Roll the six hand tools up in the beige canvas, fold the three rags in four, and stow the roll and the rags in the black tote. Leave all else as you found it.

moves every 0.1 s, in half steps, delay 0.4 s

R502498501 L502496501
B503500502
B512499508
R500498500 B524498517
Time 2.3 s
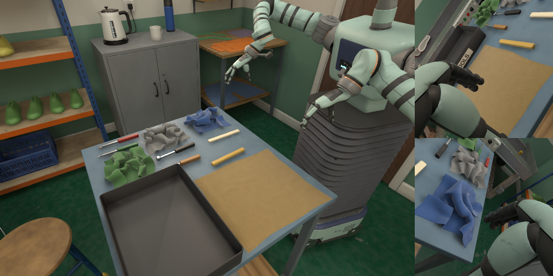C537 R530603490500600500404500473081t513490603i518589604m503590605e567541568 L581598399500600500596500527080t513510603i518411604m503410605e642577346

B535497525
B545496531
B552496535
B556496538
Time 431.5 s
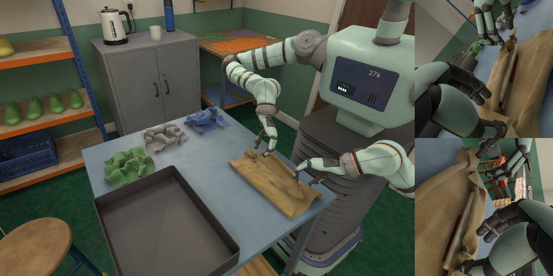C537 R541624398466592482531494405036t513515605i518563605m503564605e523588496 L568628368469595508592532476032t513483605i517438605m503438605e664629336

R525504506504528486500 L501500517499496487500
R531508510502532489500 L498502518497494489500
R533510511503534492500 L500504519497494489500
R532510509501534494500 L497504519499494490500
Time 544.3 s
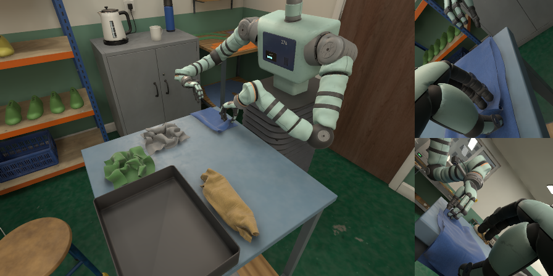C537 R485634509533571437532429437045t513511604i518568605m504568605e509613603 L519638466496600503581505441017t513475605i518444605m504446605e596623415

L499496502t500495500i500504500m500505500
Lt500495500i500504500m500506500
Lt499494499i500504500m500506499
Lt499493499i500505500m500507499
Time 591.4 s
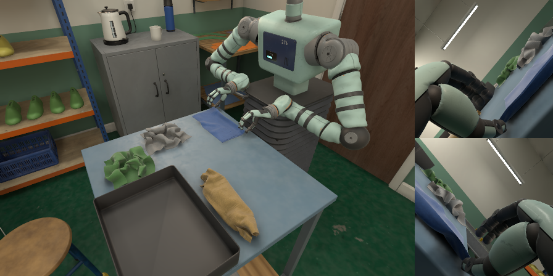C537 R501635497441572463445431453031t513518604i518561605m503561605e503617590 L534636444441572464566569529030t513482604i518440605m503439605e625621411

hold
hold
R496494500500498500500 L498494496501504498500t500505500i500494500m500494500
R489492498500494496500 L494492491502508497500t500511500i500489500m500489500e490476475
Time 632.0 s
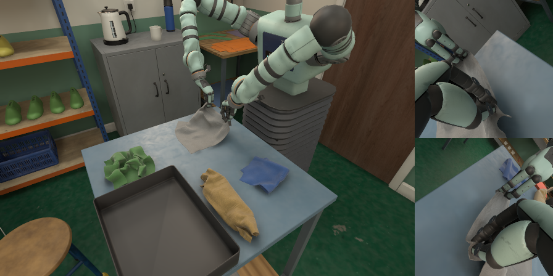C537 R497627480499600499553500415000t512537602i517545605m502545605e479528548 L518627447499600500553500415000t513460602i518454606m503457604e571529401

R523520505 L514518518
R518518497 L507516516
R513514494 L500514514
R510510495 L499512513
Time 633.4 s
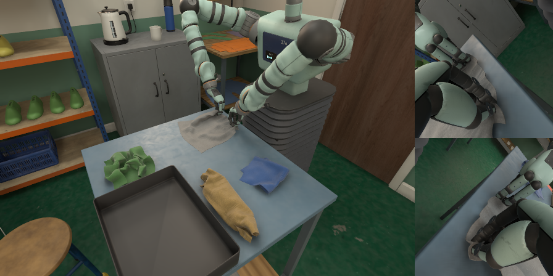C537 R508638484500600500553500415000t512537602i517545605m502545605e477537543 L526639456500600500553500415000t513460602i518454606m503457604e565537402

hold
hold
R500500504t503518491i499486493m501495497 L504504498t502486492i499516492m501505497
R497500508t502503498i500497498m501503500 L506504494t501500499i500504497m500495500
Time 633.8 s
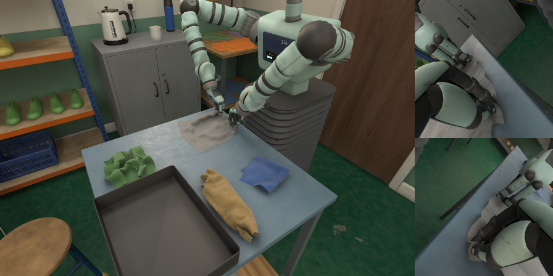C537 R508639484500600499553500415000t512537602i517545605m502544604e476537543 L526639456500600500553500415000t513460602i518454606m503457604e565537402

R496500510t501487502i502511500m501513501 L509504494t500516502i500490499m500485501
R497500508t502480502i502515500m501515500 L509502494t499522503i500486500m500485501
R497500508t501480502i502516500m501513500 L507500493t499525503i500486500m500483501
R499500509i501513501m501510501 L507500493t499513501i500488500m500486501
R498500511t500490500i501508500m500503500 L508500495t500507501i500492500m500489501
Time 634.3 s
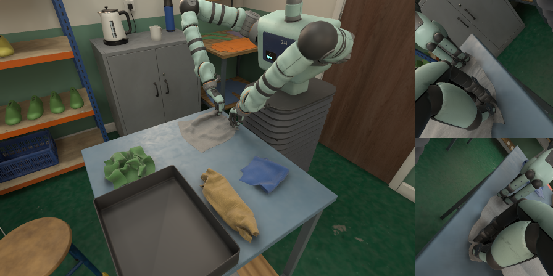C537 R508639485500600499553499415000t511536602i516547605m503548605e476537543 L526639455500600500553500415000t514460601i518452605m503456603e566538401

R496500510i501505500 L508500495t500505501
R496500510m499498500 L506500494t500499501i500497501
R496500510t501506500i500498500m500499500 L507500493t501490499i500505500m500503500
R497500508t501518497i499491499m500496499 L507502493t502481495i500512498m500508499
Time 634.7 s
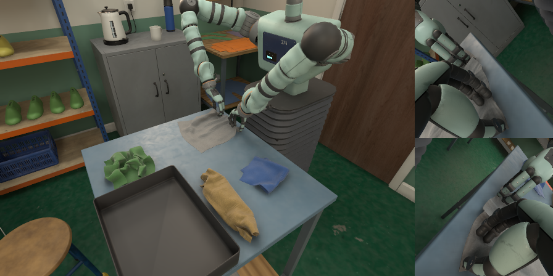C537 R507639486500600499553500415032t512518604i518563605m504563605e476537545 L527640454500600501553501415032t513482604i518437605m503437604e567538400

R497500508t502526493i499484497m500493498 L507502493t503474491i499518496m500511498
R496500510t502524492i499485497m500493498 L507500493t501484494i500512497
R496498510t501510497i499492499m500495499 L506498494t500497500i500503500m500503500
Rt500498502i500499501m500498501 Lt499505503i500500501
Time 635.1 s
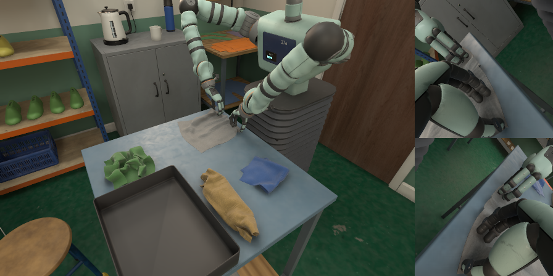C537 R506639488500600499553500415028t513521603i518562605m503562605e475538548 L529640452500600500553500415023t513473603i518439605m503437605e569538399

Rt499495503i500500501 Lt499506503i500499501m500500501
Rt499495503 L503498499t499506503
Rt499496502 Lt499505502i500499501m500500501
Rt499496502i500501501 Li500499501
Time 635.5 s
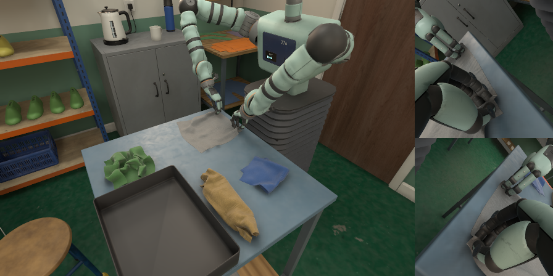C537 R505640489500600499553499415004t514539599i517553604m503556603e475538549 L530640451500600501553500415004t514462600i518446603m503443604e570538398

Rt499485502i500508501m500505501 Lt500503501
Rt500485502i501510501m500507501
Rt500487501i501510501
Rt500491500i501507500m500503500
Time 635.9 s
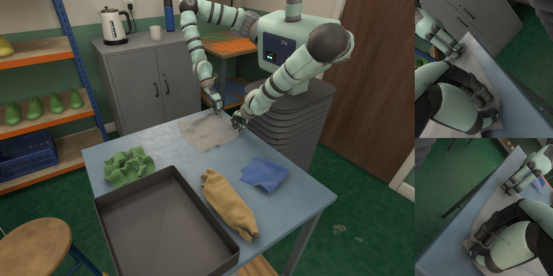C537 R505639489500600499553499415010t513533603i517554604m503556604e475538549 L530640451500600501553500415012t513468603i517445605m503443605e571538398

Rt500493500i500505500 Li500498500
Lt500502500
Ri500502501
Rm500499501 Lt500502501
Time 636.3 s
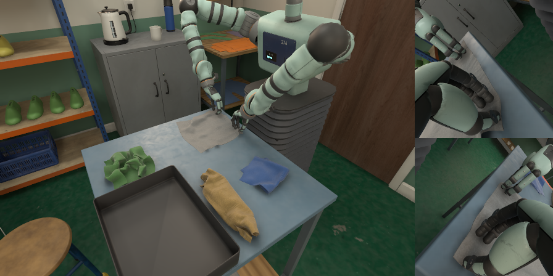C537 R505639490500600499553500415030t513519604i518562605m503562605e475537549 L530640451500600500553500415013t513470604i517445605m503443605e571538398

R502500501i500501501
Rm500499500
Rt500502500
Rt500500501i500504500m500503500
R501494503t500499500 L501494498t500504500i500498500m500499500
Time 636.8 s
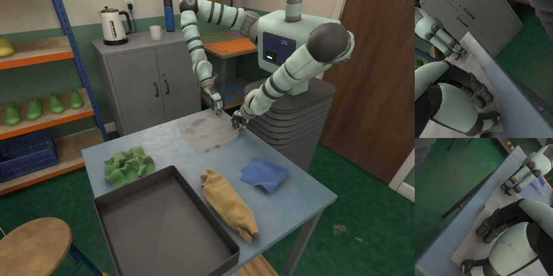C537 R505639490500600499553499415035t513515604i518563606m503562606e475537549 L530640451500600500553500415014t513471604i517444605m503443605e571538398

R499484502t500499500i500504500m500503500 L502484497t500510501i500495501m500496501
R496472502i500501500 L504470493t500513500i500493500m500493500
R495460504i500499500 L504460490t500511500i500494500m500494500
R493458503500506500500i500498500 L501460491500494500500t500507500
R490464501500514500500 L497464489500488500500
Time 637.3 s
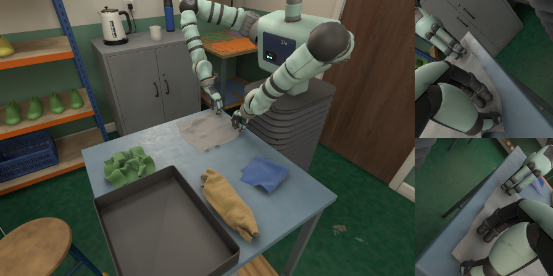C537 R505639490500600499553499415039t513514605i518566606m503564606e475537550 L530639450500600500553500415018t513473604i517443605m503442605e571537398

R488476497500522500500 L496476488500480500500
R488488493500528500500 L490488489500472500500
R486496491500532500500 L489496491500468500500
R488498493500532500500 L489496491500468500500
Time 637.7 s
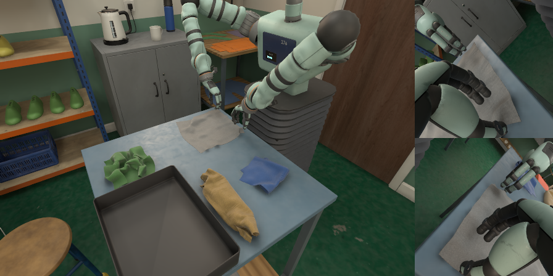C537 R503631490500600499550499413039t513514605i518565606m503565605e477531552 L530631448500600500556500417036t513485605i517436605m503436605e575531398

R488496493500532500500 L491496492500468500500
R488494493500532500500 L491496492499466502500
R488494493500532500500 L491496492499468502500
R488496493499532502500 L489494491500468500500
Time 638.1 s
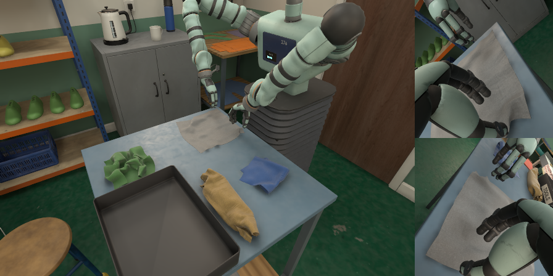C537 R500629488500600500527500404039t513514605i518565606m503565605e479527553 L527629445500600501574501433037t513486605i517436605m503436605e577527399

R488496493499532502500e506494480 L489494491500468500500e483492515
R488496493500532500500e508492476 L491496492499468502500e482492514
R488496493500532500500e504496482 L491496492499468502500e490500505
R488496493499532502500e501504487 L491496492500468500500e493508500
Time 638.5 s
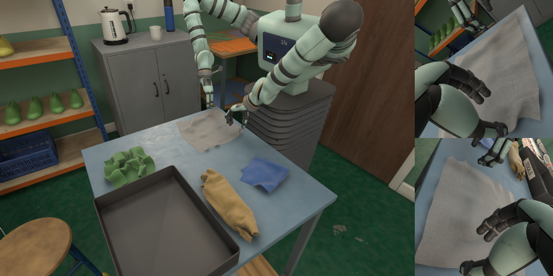C537 R497628487500600500505500400039t513514605i518565606m503565605e479526551 L525629443499600501587501451037t513486605i517436605m503436605e576526400

R488494490499532502500e497510493 L491496492500468500500e496512495
R489494491500532500500e495514497 L489494491499468502500e497514493
R488496493500532500500e493516496 L489496491500468500500e497518493
R487496494500532500500e493518496 L491496492500468500500e498520492
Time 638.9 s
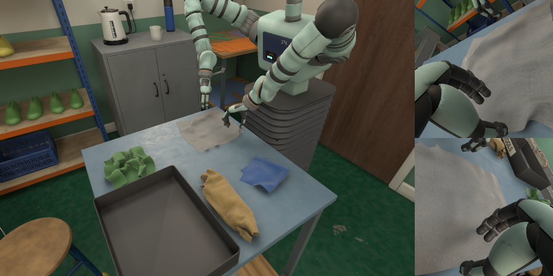C537 R494628485500600499481499402039t513514605i518565606m503565605e481525548 L522628441499600500597501474037t513486605i517436605m503436605e574525402

R488496493500534500500e492516497 L491496492499468502500e496518491
R488496493499532502500e495512490 L491496492499468502500e495518492
R488496493499532502500e501506479 L491496492500468500500e488516500
R489494491500532500500 L489496491500468500500
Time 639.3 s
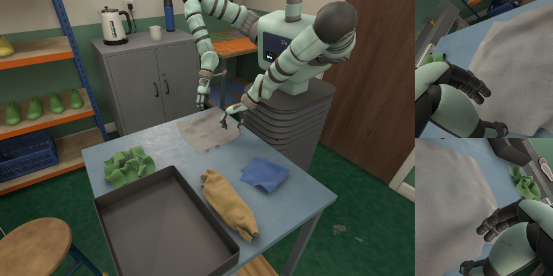C537 R491628482500600499457500410039t513514605i518565606m503565605e480527547 L520628439499600500600501499037t513486605i517436605m503436605e573527401

R489494491500532500500e501508479 L491496492500468500500
R488496493499530502500e495514490 L491496492499470502500
R490498496499524502500e499514487 L492494495499474502500e484510507
R493496496500520500500e501508484 L493496496500480500500e493516500
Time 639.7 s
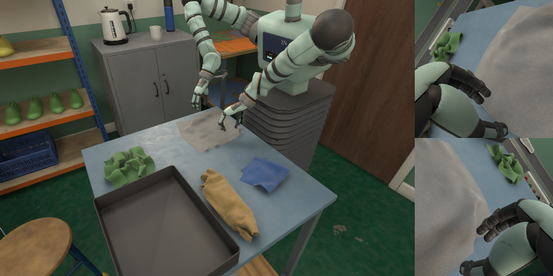C537 R487627480500600499433500425039t513514605i518565606m503565605e479529543 L517627436499600500596501527037t513486605i517436605m503436605e571531400

R496496495500516500500 L496496495500486500500e498514496
R497496498500510500500 L499496497500490500500
L500498500500494500500
R500494500499502502500
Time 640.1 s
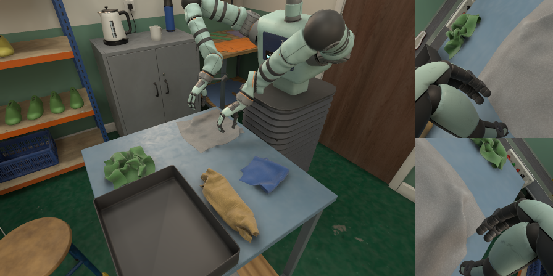C537 R485627479500600499421499438039t513514605i518565606m503565605e479531541 L515627435498600500590502544037t513486605i517436605m503436605e569532402

hold
hold
R501506498 L499506502
R500516496500498500500 L496516502499498502500
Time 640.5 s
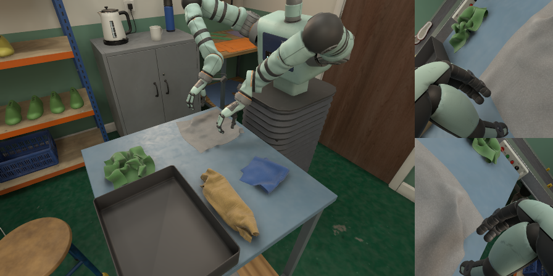C537 R484627478500600499417500444039t513514605i518565606m503565605e479531540 L514627434499600500587501550037t513486605i517436605m503436605e568533402

R501526491500496500500 L495526504500496500500
R502530489500496500500 L493532503500496500500
R501526494500496500500 L493528503500496500500
R502520497e500520486 L498520503
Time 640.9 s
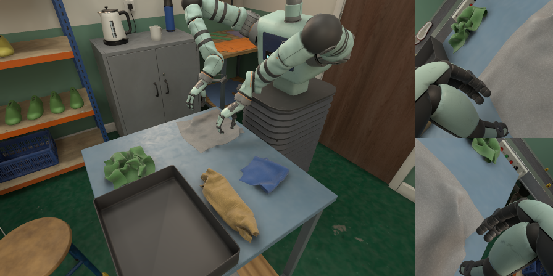C537 R484628478499600499417499444039t513514605i518565606m503565605e479532539 L514628434498600500587502550037t513486605i517436605m503436605e567534402

R503514499 L501514503
R503510499 L503510502e497522498
R502510501 L502510501e504526490
R502510501e492524505 L500510500e504528490
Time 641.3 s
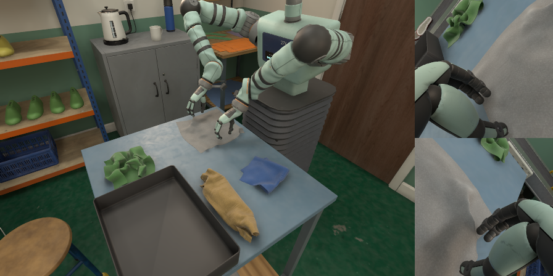C537 R484635476500600500419499442039t513514605i518565606m503565605e478538536 L512635435499600500585501553037t513486605i517436605m503436605e563540403

R502510501e489528510 L500510500e500520496
R501510503e492526509 L502508501e496516500
R499504502e496514502 L502504501
Re498508499
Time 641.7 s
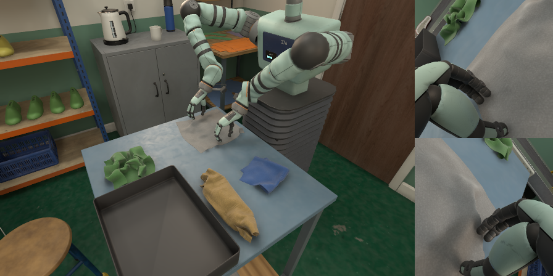C537 R484638476499600499419499442039t513514605i518565606m503565605e478540534 L512638435499600499585501553037t513486605i517436605m503436605e563544402

Ri500500499
hold
R502502501t500503500i500497500m500498500 Lt500496500i500502500m500502500
Rt500505500i500496500m500495500 Lt500494500i500504500m500505500
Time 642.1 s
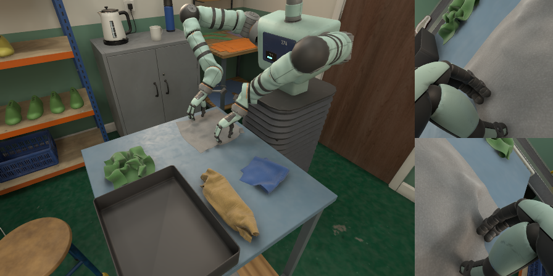C537 R484639476499600499419499442039t513514605i518565606m503565605e476544536 L512639435499600500585501553037t512486604i517436605m503435605e563546401

Ri500496500
Rt500505500i500495500m500496500 Li500504500m500505500
Rt500505500m500496500 Lt501495500i500504500m500504500
Rt500505500i500496500m500496500 L500504500t501495500m500505500
Rt500505500i500496500m500496501 Lt501499500i500504500m500504500
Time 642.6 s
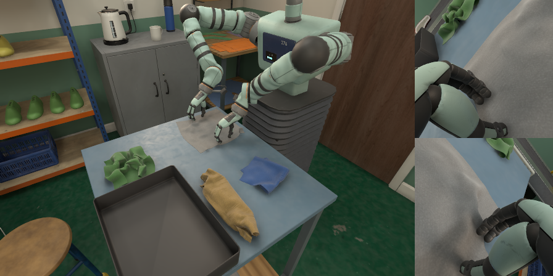C537 R484639475499600499419499442035t513515605i518563605m503563605e476544536 L512639435499600500585501553035t512485605i517438605m503437605e563546401

Rt500505500i500496500m500496501 Li500504500m500505500
Rt500506500i500496500m500496500 Li500504500m500505500
Rt500505500i500495500m500495500 Li500504500m500505500
Rt500506500i500495500m500495500 Li500504500m500505500
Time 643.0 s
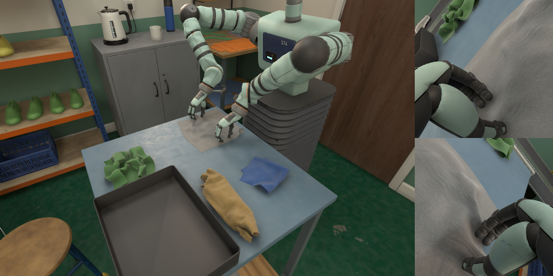C537 R484639475499600499419499442026t512519605i518558605m503557605e476544536 L512639435499600500585501553028t512484605i517442605m503443605e563546401

Rt500506499i500495500m500496500 Li500504500m500505500
Rt500506499i500495500m500495500 Li500504500m500505500
Rt500506500i500495500m500496500 Li500504500m500505500
Ri500495500m500496500 Li500504500m500505500
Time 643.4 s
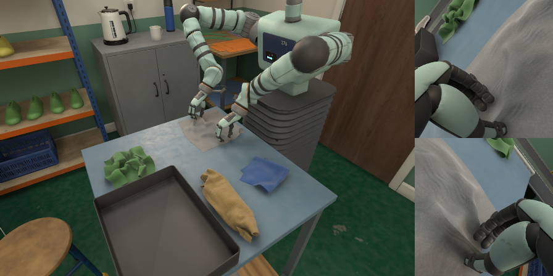C537 R484639475499600499419499442016t512524605i518553605m503552605e476544536 L512639435499600500585501553024t512484605i517447605m503448605e563546401

Rt500505500i500495500m500496500 Li500504500m500505500
Rt500507499i500494499m500495500 Li500504500m500505500
Rt500508499m500495500 Li500505500m500505500
Rt500503499i499498499m500496500 Li500505499
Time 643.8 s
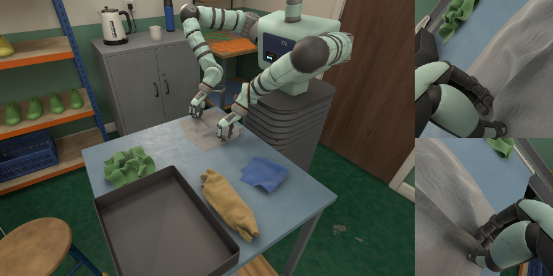C537 R484639475499600499419499442004t512531605i518547606m503546605e476544536 L512639435499600500585501553018t512484605i517453605m503455605e563546401

R501504503t501515495i498490496m500495497 Li500505499
Rt503525490i498483493m501492495 Lt501490499
Rt504532484i498478490m501490494 Lt502479495i499508496m501504497
Lt503470491i498514493m501508496
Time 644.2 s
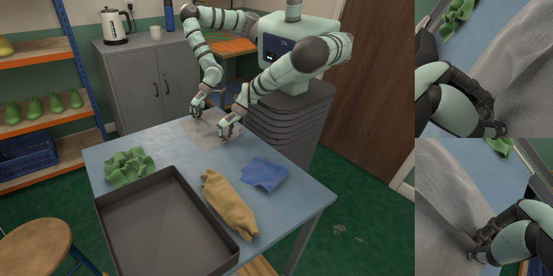C537 R484639475499600499419499442002t512531606i519545606m503544606e476544536 L512639435499600500585501553013t512484605i517457605m503461605e563546401

Lt503472490i498514492m501508496
hold
Lt503473490i498513493
hold
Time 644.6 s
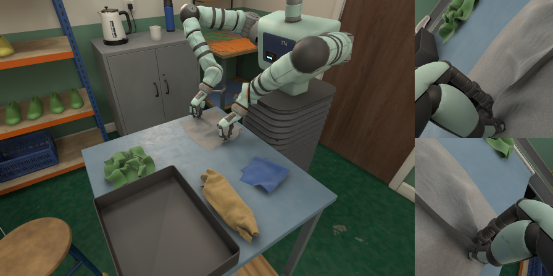C537 R484639476499600499419499441000t512532605i517543606m503544606e476544536 L512639435499600500585501553001t513477604i517463603m504463604e563546401

Lt503472489i497515491
Lt503471489
Lm501508495
Li497514492
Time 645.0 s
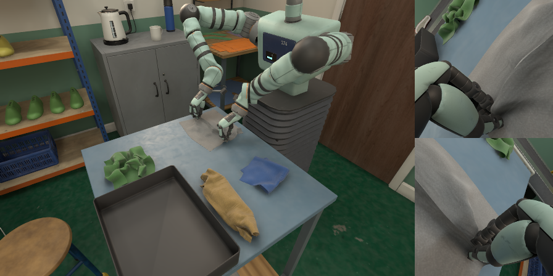C537 R484639475499600499419499442000t512532605i518542606m502543605e476544536 L512639435499600500585501553000t513477604i517464603m504464605e563546401

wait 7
R501502503 L502502501
R501500503
hold
L500500500
hold
hold
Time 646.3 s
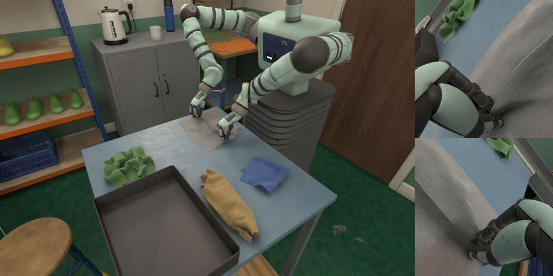C537 R484639476499600499419499442000t512532605i518542606m502543605e476544536 L512639435499600500585501553000t513476604i518464603m504463605e563546401

hold
R498492499 L498492499
R497482498 L495482497
R492470497 L492470495500502500500
R490460496 L490460494
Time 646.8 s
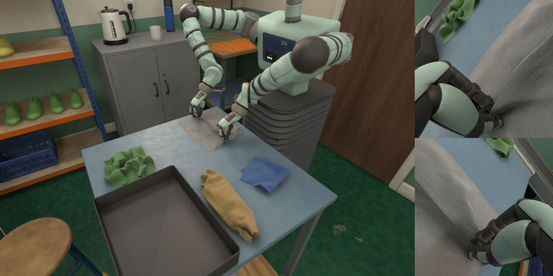C537 R484639476499600499419499442000t512532605i518542606m502543605e476544536 L512639435499600500585501553000t513476604i518464603m504463605e563546401

R489452495 L488452493500502500500
R487450494t504531485 L486450489500504500500
R485450490 L482450487e515462502
R481452488499500502500 L480452487499502502500
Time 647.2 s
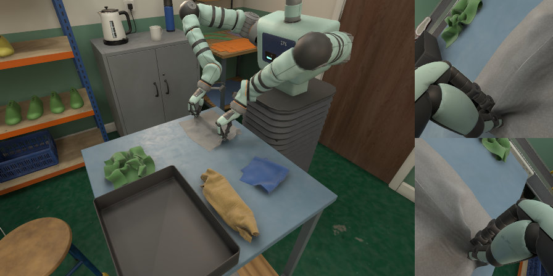C537 R482635475499600499419499442000t512532605i518542606m502543605e477541537 L510635434499600500585501552000t513476604i518464603m504463605e564543401

R477456488498500503500 L476454485496502502500
R477458488498500503500 L475458484496502502500
R475456484497502505500 L473456483497502505500
R475458484497502505500 L473456483496500507500
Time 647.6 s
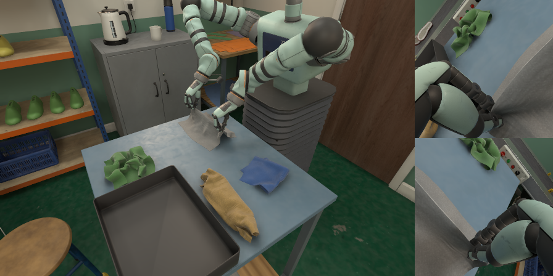C537 R479624473499600499419499442000t512532605i518542606m502543605e478533541 L507624431499600500587501550000t513476604i518464603m504463605e568535401

R478462486499502506500e508482498 L476462485497500505500
R481464488497500505500e508484498 L478466486497502505500
R486472491497500505500 L485472490
R489482495 L490482494498500503500
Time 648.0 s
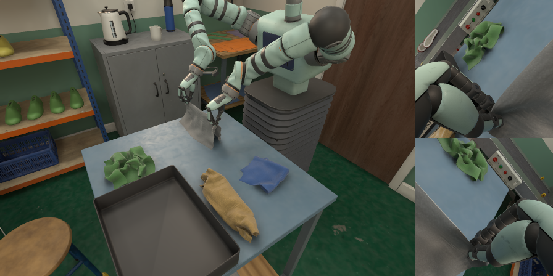C537 R473615469496600497419495442000t512532605i518542606m502543605e480528543 L500615427496600497587505549000t513476604i518464603m504463605e571530401

R494490499 L495490497
hold
hold
hold
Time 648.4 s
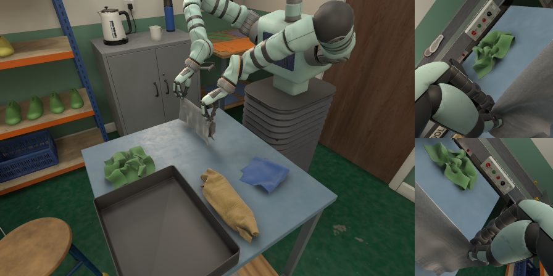C537 R469609467493600496419491443000t512532605i518542605m502543605e481524543 L496609424493600496587508548000t513476604i518464603m504463605e572527402

hold
hold
hold
hold
